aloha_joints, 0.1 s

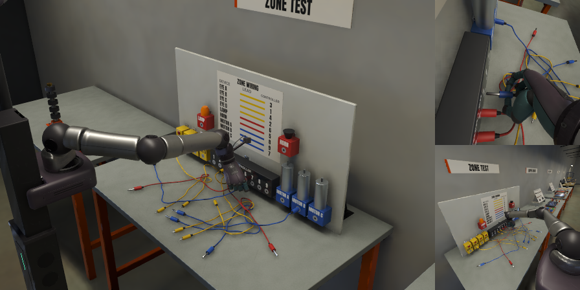R joints 53 92 75 60 70 -75 -50, 663 -317 56, 36 17 -92, -32 -90 -29, 2, tips 14 34 106, 22 57 108, 6 45 62, -10 44 56, -22 42 51. Torso joints 801. Base. Camera -443 -1529 1077, 56 70 -45, 77 -64 -2
[0.925, 1.597, 1.317, 1.045, 1.229, -1.308, -0.868, 0.02, 0.014, 0.034, 0.106, 0.022, 0.057, 0.108, 0.006, 0.045, 0.062, -0.010, 0.044, 0.056, -0.022, 0.042, 0.051, 0.801, 0.000, 0.000, 0.000]

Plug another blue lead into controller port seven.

[0.935, 1.600, 1.317, 1.055, 1.222, -1.290, -0.873, 0.00, 0.017, 0.043, 0.101, 0.021, 0.046, 0.102, 0.006, 0.045, 0.062, -0.011, 0.044, 0.056, -0.021, 0.042, 0.051, 0.801, 0.000, 0.000, 0.000]
